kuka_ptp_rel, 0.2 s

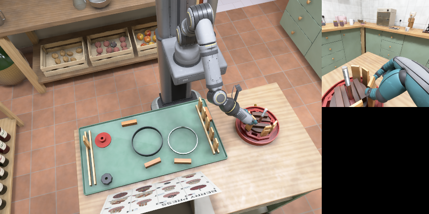R joints 4 27 4 110 82 41 -67, 516 156 150, -16 64 -75, 97 25 1, 11, tips 11 24 104, 12 57 105, 5 38 53. Torso joints 585. Base. Camera 941 -304 1128, -51 8 -85, 24 97 -5

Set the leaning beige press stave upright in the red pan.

PTP_REL {A1 -0.01, A2 0.08, A3 0.19, A4 0.48, A5 0.78, A6 -0.38, A7 -0.19}
GRIP(0.0)
